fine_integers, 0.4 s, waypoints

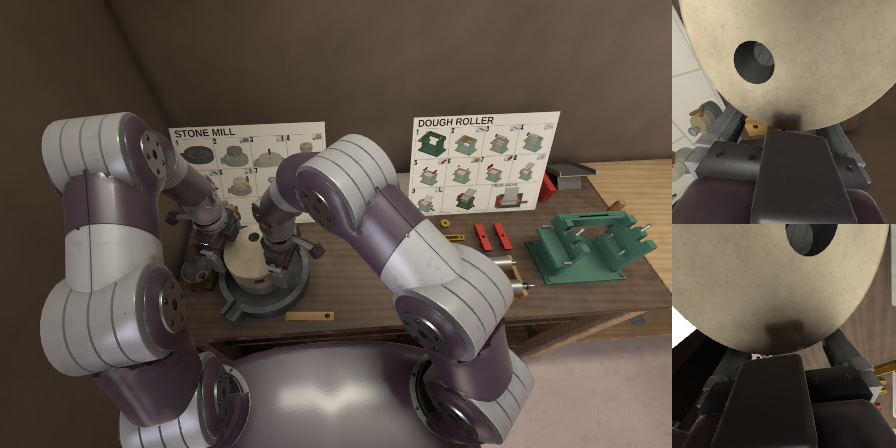R 372 92 116, 0 0 -100, 95 -31 0, 94. L 423 245 116, 0 0 -100, -95 31 0, 94. Base. Camera 15 -3 796, 57 -4 -82, -6 -100 0
37249,9183,11619,25462,18381,14,9400,42320,24509,11597,-18445,25424,-6,9400,0,0,0

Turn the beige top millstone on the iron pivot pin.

35632,10221,11664,27491,15214,-94,9400,43901,23444,11593,-15301,27461,-24,9400,-2,2,2
